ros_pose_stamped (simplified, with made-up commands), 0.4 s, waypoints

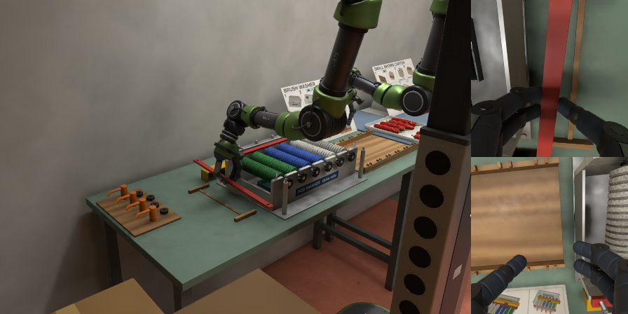R 461 -300 163, 0 0 -100, 0 100 0, 53, tips 0 -35 145, 12 35 147, -12 35 147. L 512 274 71, 0 -8 -100, 8 99 -8, 13, tips 0 15 144, 12 -14 146, -12 -14 146. Base. Camera -531 1125 719, 70 -60 -39, -65 -76 0
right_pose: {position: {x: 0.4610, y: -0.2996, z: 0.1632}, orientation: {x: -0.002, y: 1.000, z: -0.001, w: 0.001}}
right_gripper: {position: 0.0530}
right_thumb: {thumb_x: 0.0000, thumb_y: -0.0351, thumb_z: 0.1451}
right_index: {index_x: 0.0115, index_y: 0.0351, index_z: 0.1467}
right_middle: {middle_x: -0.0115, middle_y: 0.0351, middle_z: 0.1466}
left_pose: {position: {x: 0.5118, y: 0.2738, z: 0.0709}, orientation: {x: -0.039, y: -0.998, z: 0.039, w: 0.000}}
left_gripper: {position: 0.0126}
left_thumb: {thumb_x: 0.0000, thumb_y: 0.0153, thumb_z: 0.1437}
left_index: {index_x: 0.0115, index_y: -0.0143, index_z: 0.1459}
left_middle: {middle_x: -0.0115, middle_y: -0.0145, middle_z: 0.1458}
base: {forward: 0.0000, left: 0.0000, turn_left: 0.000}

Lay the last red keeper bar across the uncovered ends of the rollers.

right_pose: {position: {x: 0.4609, y: -0.2995, z: 0.1632}, orientation: {x: -0.002, y: 1.000, z: -0.001, w: 0.001}}
right_gripper: {position: 0.0534}
right_thumb: {thumb_x: 0.0000, thumb_y: -0.0353, thumb_z: 0.1452}
left_pose: {position: {x: 0.4918, y: 0.2406, z: 0.2297}, orientation: {x: -0.262, y: -0.965, z: 0.030, w: 0.008}}
left_gripper: {position: 0.0005}
left_thumb: {thumb_x: 0.0000, thumb_y: -0.0116, thumb_z: 0.1298}
left_index: {index_x: 0.0115, index_y: 0.0077, index_z: 0.1359}
left_middle: {middle_x: -0.0115, middle_y: 0.0074, middle_z: 0.1359}
base: {forward: 0.0000, left: 0.0001, turn_left: 0.000}
